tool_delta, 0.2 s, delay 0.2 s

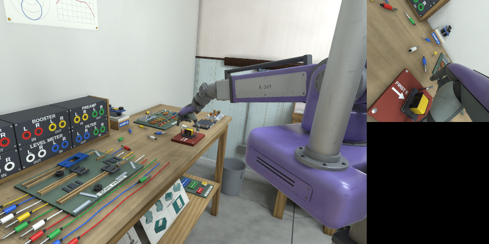R 40 393 1098, 14 96 25, -89 1 46, 61, tips 15 -8 122, 16 102 119, 6 36 87, -9 32 78, -18 33 70. Base. Camera 466, 2 32 95, 100 -5 0

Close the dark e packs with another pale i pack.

R507501486499502497503t500499500i500502499m500500500r500500499l500500500 B500500500
